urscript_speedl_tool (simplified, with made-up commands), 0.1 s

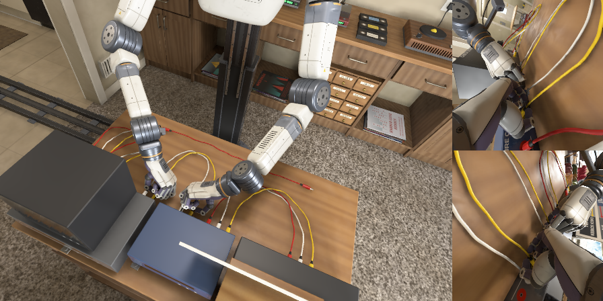R -147 751 378, -38 83 -42, 90 22 -37, 5, tips 17 32 107, 18 62 108, 6 43 74, -10 40 66, -21 39 58. L -29 748 330, -30 84 -45, 92 12 -38, 6, tips 17 -32 107, 18 -64 107, 6 -43 74, -10 -41 65, -21 -39 59. Camera 1572, 8 79 61, 99 -10 0

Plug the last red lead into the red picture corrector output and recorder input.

right: speedl(in_tool([0.025, -0.018, -0.114, 0.04, 0.02, 0.07]), a=5)
right: rq_move(230)
right: set_thumb([0.000, 0.000, 0.000])
right: set_index([0.000, 0.000, 0.000])
right: set_middle([0.000, 0.000, 0.000])
right: set_ring([0.000, 0.000, 0.000])
right: set_little([0.000, 0.000, 0.000])
left: speedl(in_tool([0.022, 0.007, -0.111, -0.07, 0.01, -0.05]), a=5)
left: rq_move(226)
left: set_thumb([0.000, 0.000, 0.000])
left: set_index([0.000, 0.000, 0.000])
left: set_middle([0.000, 0.000, 0.000])
left: set_ring([0.000, 0.000, 0.000])
left: set_little([0.000, 0.000, 0.000])
